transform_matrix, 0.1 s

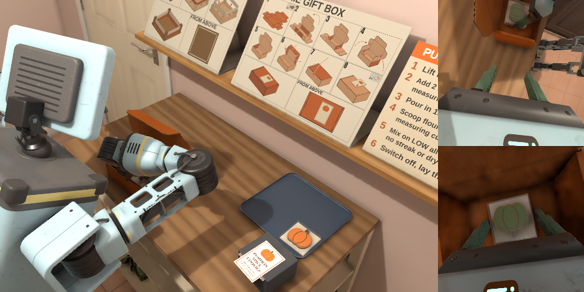R 441 1 892, 53 1 -85, 2 -100 0, 97. L 438 246 1037, 1 -47 -88, -100 -1 0, 60. Base. Camera -115 -842 1815, 58 52 -63, 67 -74 0
right matrix: 0.848 0.022 0.529 0.441 0.017 -1.000 0.014 0.001 0.530 -0.003 -0.848 0.892; gripper: 0.097
left matrix: 0.012 -1.000 0.008 0.438 -0.884 -0.015 -0.468 0.246 0.468 -0.001 -0.884 1.037; gripper: 0.060
base: 0.000 0.000 0.000

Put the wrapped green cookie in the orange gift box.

right matrix: 0.848 0.022 0.529 0.441 0.017 -1.000 0.015 0.001 0.529 -0.003 -0.849 0.892; gripper: 0.104
left matrix: 0.012 -1.000 0.008 0.438 -0.884 -0.014 -0.468 0.246 0.468 -0.001 -0.884 1.037
